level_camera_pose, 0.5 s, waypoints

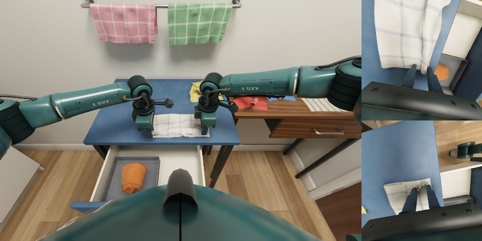R 93 473 379, 0 100 0, 1 0 -100, 24. L -121 474 365, 0 100 0, 1 0 -100, 27. Base. Head 0 48. Camera 667, 0 74 67, 100 0 0
R523618345500600500501500400024 L470618341500600500501500400027 B500500500 E500500

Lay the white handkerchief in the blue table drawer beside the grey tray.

R523618343500600500501500400034 L470618340500600500501500400030
